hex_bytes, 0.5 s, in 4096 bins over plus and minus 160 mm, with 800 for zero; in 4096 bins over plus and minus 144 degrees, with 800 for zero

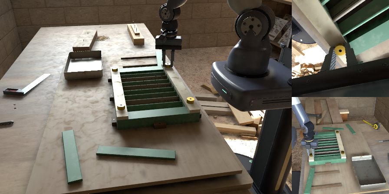R 97 424 1076, 0 100 0, -99 0 12, 23. Base. Camera 520, 0 48 88, 100 0 0

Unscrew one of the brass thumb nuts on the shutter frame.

7FF8047FF7FD80054DFFD800800800
